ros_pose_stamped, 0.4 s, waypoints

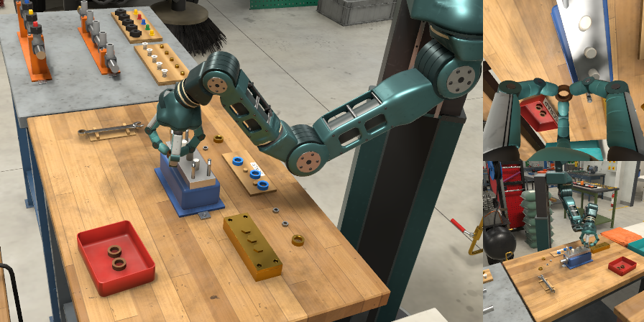R 240 -537 126, -1 -11 -99, 26 96 -11, 21, tips 0 -18 136, 17 10 136, -16 9 136. Base. Camera 1231 -281 807, -83 -9 -55, -17 98 9
pose: {position: {x: 0.2397, y: -0.5370, z: 0.1259}, orientation: {x: 0.131, y: 0.990, z: -0.057, w: 0.003}}
gripper: {position: 0.0207}
thumb: {thumb_x: 0.0000, thumb_y: -0.0179, thumb_z: 0.1359}
index: {index_x: 0.0170, index_y: 0.0098, index_z: 0.1362}
middle: {middle_x: -0.0159, middle_y: 0.0092, middle_z: 0.1363}
base: {forward: 0.0000, left: 0.0000, turn_left: 0.000}

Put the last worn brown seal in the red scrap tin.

pose: {position: {x: 0.3786, y: -0.5850, z: 0.0938}, orientation: {x: -0.061, y: 0.981, z: -0.177, w: 0.048}}
gripper: {position: 0.0061}
thumb: {thumb_x: 0.0000, thumb_y: 0.0030, thumb_z: 0.1179}
index: {index_x: -0.0120, index_y: -0.0062, index_z: 0.1071}
middle: {middle_x: 0.0121, middle_y: -0.0068, middle_z: 0.1072}
